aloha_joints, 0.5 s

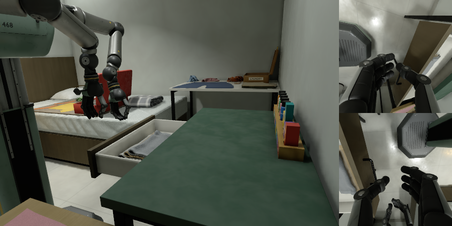R joints 83 -16 -110 96 -73 -9 21, 301 142 890, 0 0 -100, -100 -1 0, 26, tips 0 -23 145, 23 21 147, 0 21 147, -23 21 147. L joints 68 82 -126 131 -14 -38 -66, 323 308 835, 35 -13 -93, 93 16 33, 3, tips 0 10 144, 23 -11 146, 0 -11 146, -23 -9 146. Torso joints 824. Base. Camera 983 -575 1121, -40 88 -25, 92 40 -5
[1.187, 1.437, -2.198, 2.292, -0.240, -0.667, -1.153, 0.03, 0.000, 0.010, 0.144, 0.023, -0.011, 0.146, 0.000, -0.011, 0.146, -0.023, -0.009, 0.146, 1.450, -0.282, -1.922, 1.676, -1.266, -0.153, 0.372, 0.21, 0.000, -0.023, 0.145, 0.023, 0.021, 0.147, 0.000, 0.021, 0.147, -0.023, 0.021, 0.147, 0.824, 0.000, 0.000, 0.000]

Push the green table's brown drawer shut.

[0.808, 1.353, -2.165, 2.135, 0.486, -0.538, -1.506, 0.02, 0.000, 0.012, 0.145, 0.023, -0.010, 0.146, 0.000, -0.010, 0.146, -0.023, -0.009, 0.147, 1.450, -0.282, -1.922, 1.675, -1.266, -0.153, 0.372, 0.21, 0.000, -0.023, 0.145, 0.023, 0.021, 0.147, 0.000, 0.021, 0.146, -0.023, 0.021, 0.147, 0.824, 0.000, 0.000, 0.001]
